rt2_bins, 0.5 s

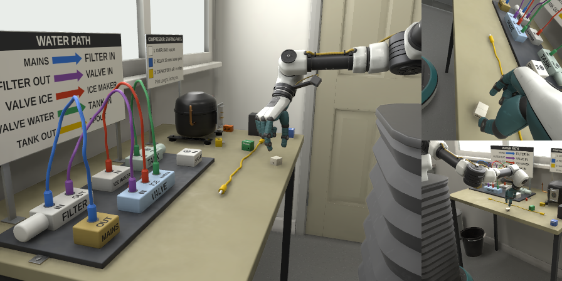R 352 -451 58, -14 10 -99, 57 82 0, 27, tips 15 17 124, 15 76 125, 7 43 74, -10 40 66, -21 39 59. Base. Camera 250 613 353, 26 -93 -26, -96 -27 0

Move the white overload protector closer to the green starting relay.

0 128 129 105 130 128 130 192 128 129 128 128 128 129 127 128 128 128 128 128 128 128 128 128 128 128
